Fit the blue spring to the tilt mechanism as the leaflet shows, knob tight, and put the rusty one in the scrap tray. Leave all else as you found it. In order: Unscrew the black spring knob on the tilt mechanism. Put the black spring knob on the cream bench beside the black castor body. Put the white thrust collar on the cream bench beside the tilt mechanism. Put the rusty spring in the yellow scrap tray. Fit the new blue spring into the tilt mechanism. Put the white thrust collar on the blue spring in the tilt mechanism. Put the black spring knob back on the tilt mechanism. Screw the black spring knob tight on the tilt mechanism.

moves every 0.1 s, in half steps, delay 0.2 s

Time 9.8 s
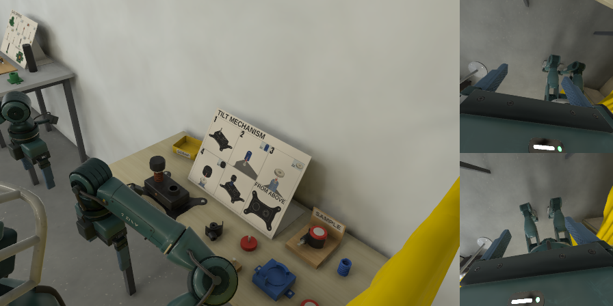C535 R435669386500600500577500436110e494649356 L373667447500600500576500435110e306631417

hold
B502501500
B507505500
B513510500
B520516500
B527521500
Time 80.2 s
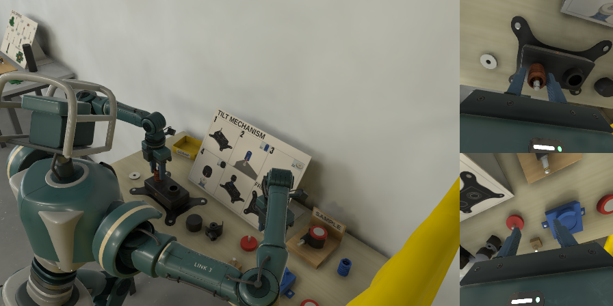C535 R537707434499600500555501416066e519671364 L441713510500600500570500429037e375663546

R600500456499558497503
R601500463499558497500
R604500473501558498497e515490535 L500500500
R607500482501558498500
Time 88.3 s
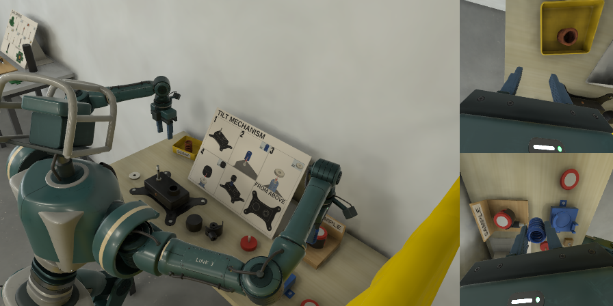C535 R558692426501600500451500413032e521667369 L437707567501600501570500429056e368664547

R404502569 L394500480497500501506
R403502571 L396500480
R403500571 L413502482
R403500571e513480552 L435502486
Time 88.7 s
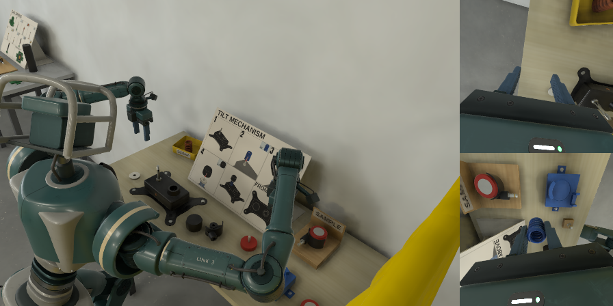C535 R535692441501600500450500413032e522667373 L412706562500600500570500429062e340666545

R403502571e512478560 L462500492
R406500569 L484500496
R406502569
R404500569 L500500500
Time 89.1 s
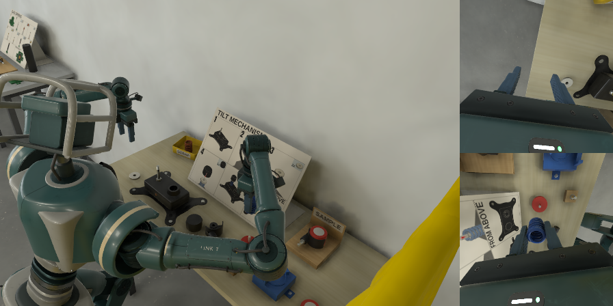C535 R515692455501600499450500413032e525663386 L402707560500600500570500429062e331667542

R405500567
R405500567
R406500567e486480593
R406500567502500501500e478474594
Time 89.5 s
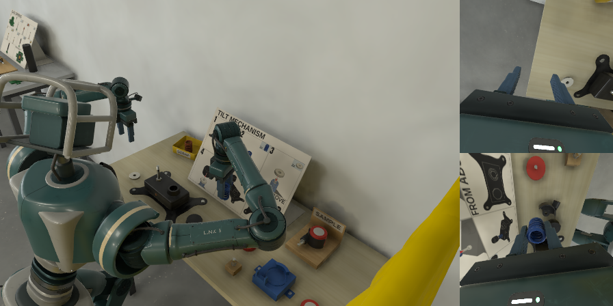C535 R495692470501600499451499413032e525659405 L402707560500600500570500429062e331667542

R406500567
R406500567
R406500567
R406500567
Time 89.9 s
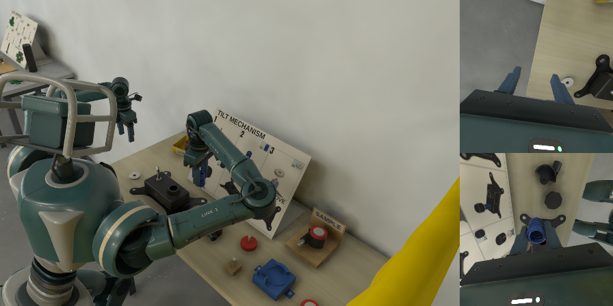C535 R478693482500600499450500413032e521655420 L402707560500600500570500429062e331667542

R406500567
R408500568
R409500566
R412500563e425486568
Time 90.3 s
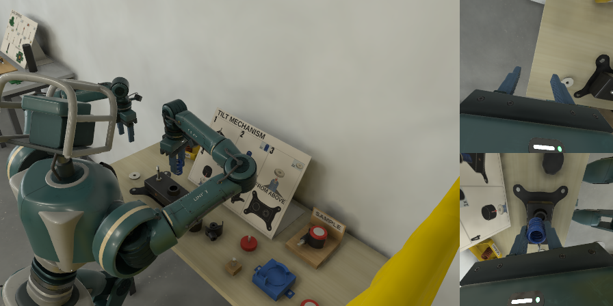C535 R456693499500600499450499413032e506652445 L402707560500600500570500429062e331667542

R430506551
R458518531
R482522515
hold
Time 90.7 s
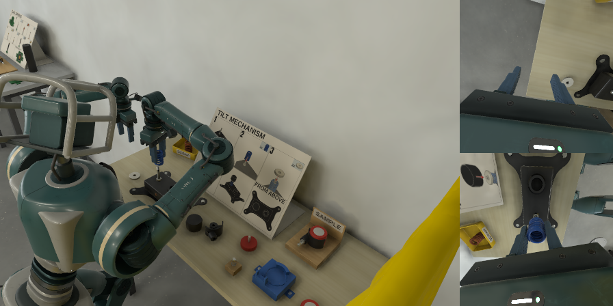C535 R442694509500600499450499413032e495650455 L402707560500600500570500429062e331667542

hold
hold
hold
hold
R501500498
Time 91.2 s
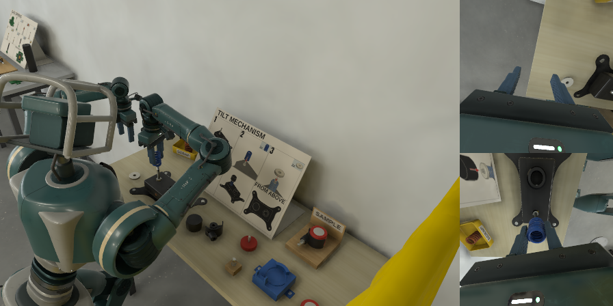C535 R440696510500600500450500413032e493651457 L402707560500600500570500429062e331667542

hold
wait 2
R503520499
R503540497
R503560499
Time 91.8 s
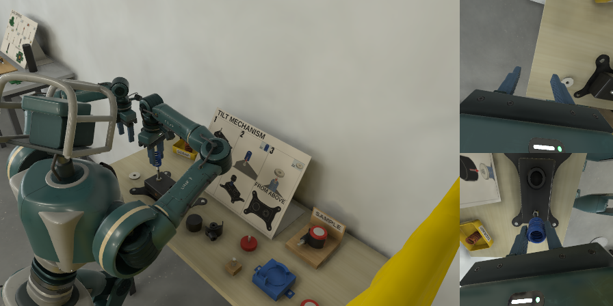C535 R441697509500600500450500413032e494652457 L402707560500600500570500429062e331667542

R500566500
R500558500
R499542497
R500530500
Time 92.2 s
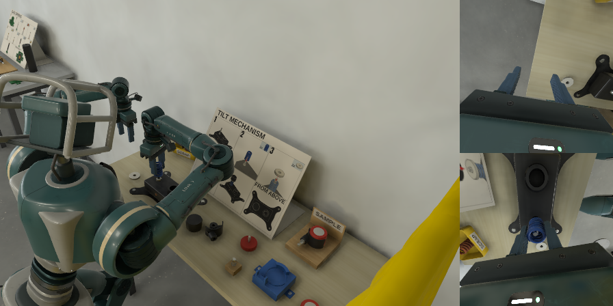C535 R441710509500600499450499413032e495658458 L402707560500600500570500429062e331667542

R500522500
R500514496
R500508496
hold
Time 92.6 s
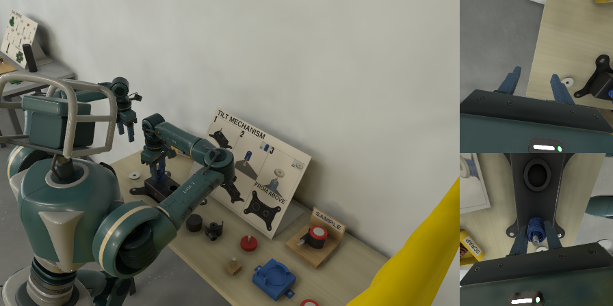C535 R441714510500600500450500413032e496660458 L402707560500600500570500429062e331667542

hold
R500508496500500500521
hold
R500508496497498501500
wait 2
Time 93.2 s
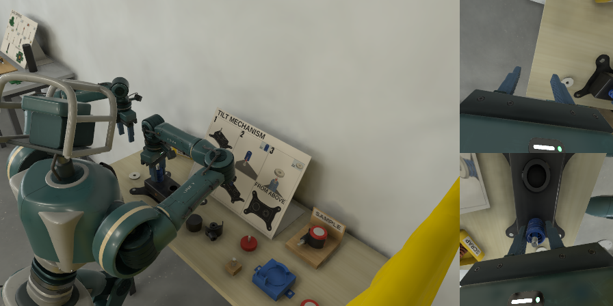C535 R441715509500600500450501413046e496661458 L402707560500600500570500429062e331667542

hold
R499488502
R499470502
R503442499500498500500 L504502491
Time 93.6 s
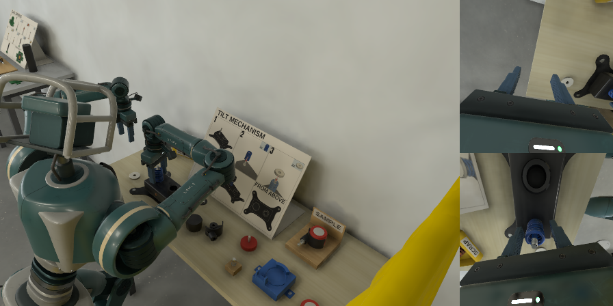C535 R441715509500600500451500413053e496661458 L402707560500600500570500429062e331667542

R507416492500492500500 L510504474
R522422474500468500505 L521508450
R546456447500434500500 L530510426
R562488425500410500504 L536512409
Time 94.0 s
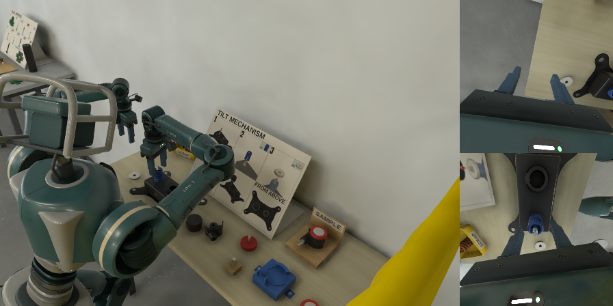C535 R442701508500600500455500411054e497654455 L404707556500600500570500429062e332667543

R569500419500404500500 L539514401e528490511
R567500418498402499503 L536526409
R567500418498402499500e558512419 L529544423
R567502418498400499503e553502409 L520554446
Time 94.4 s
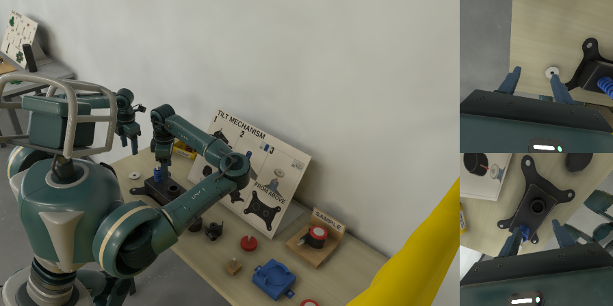C535 R455698493500600501517501401065e511658441 L411710537500600500570500429062e338666545

R567502418498402499500e548508405 L510550474
R563508423498402499503 L503534493
R557518434498402499500
R542540450498402499500 L499504502
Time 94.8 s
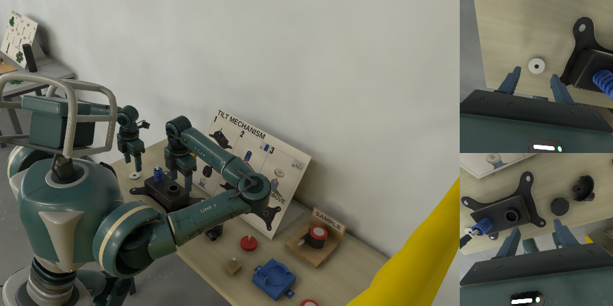C535 R467698478500600500572500431068e519659426 L415719528500600500570500429062e342669546

R525564467498402499500 L499500502
R513570483500416500500
R505560493500436500500
R501538498500460500500e500516496
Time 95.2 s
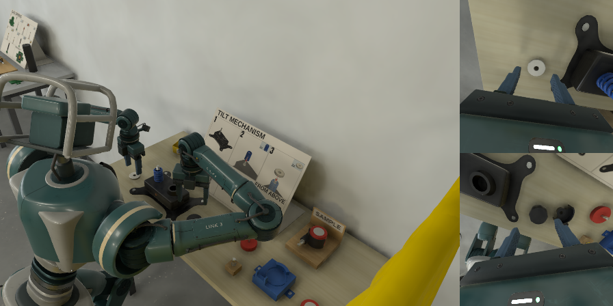C535 R476706467500600500600500494071e525669412 L414721528500600500570500429062e342669546

R498518499
hold
R500500500
hold
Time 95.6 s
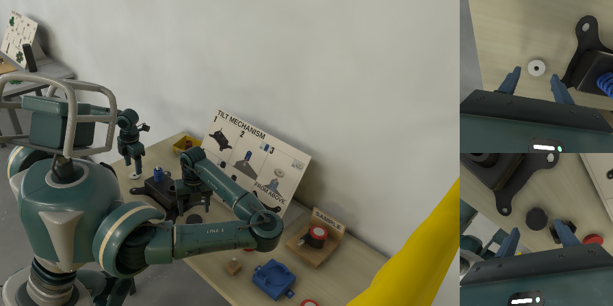C535 R476715466500600500596500527071e525673410 L414721528500600500570500429062e342669546

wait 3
R500514500 L500512500500500500503
R501528498 L501524498500500500496
R501540498 L501532498
R501542498500498500503 L500530500500500500496
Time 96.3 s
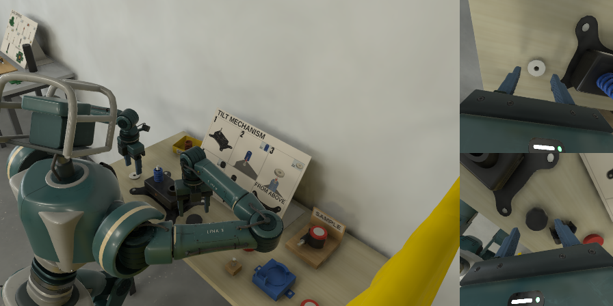C535 R476716466500600500597500526071e525675410 L414723528500600500570500429064e342671546

R500542500 L500528500
R500540500500500500497 L500524500
R500536500 L500514500
R501530498
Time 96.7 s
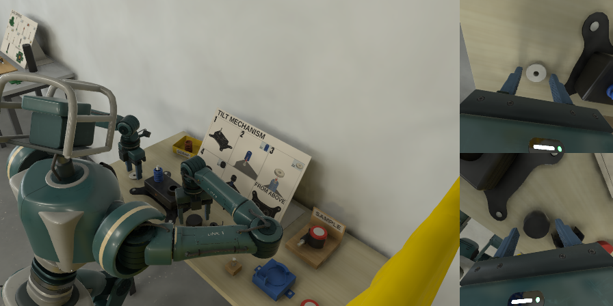C535 R477725466500600500596500527074e525679409 L415729528500600500570500429056e342673546

R501516498 L500500500
hold
hold
hold
